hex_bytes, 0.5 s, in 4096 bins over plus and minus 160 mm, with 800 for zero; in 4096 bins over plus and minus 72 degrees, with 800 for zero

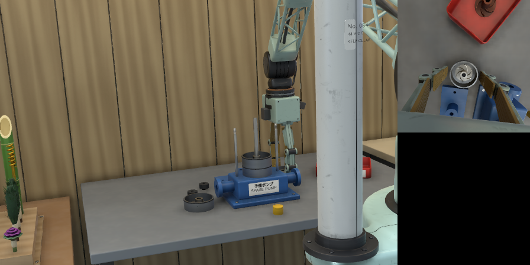R 238 506 1687, 0 100 0, 25 0 -97, 105. Camera 536, -1 21 98, 100 6 0

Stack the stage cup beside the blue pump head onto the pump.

7FF80180B800800800913
